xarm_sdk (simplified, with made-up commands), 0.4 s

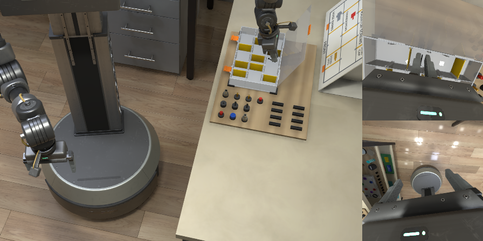R 519 -52 157, 0 0 -100, 0 -100 0, 110. L 28 724 43, 9 28 -96, 95 -30 0, 11. Base. Camera 1341 258 1554, -57 5 -82, 8 100 1
right.set_servo_cartesian([519.0, -52.3, 156.5, 180.0, 0.0, 0.0])
right.set_gripper_position(850)
left.set_servo_cartesian([28.3, 724.2, 42.9, 179.9, -17.2, 72.6])
left.set_gripper_position(84)
base.move(0.0, 0.0, 0.0)

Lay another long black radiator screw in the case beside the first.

left.set_servo_cartesian([31.4, 721.6, 68.1, 179.9, -17.2, 72.6])
base.move(0.0, 0.1, 0.0)
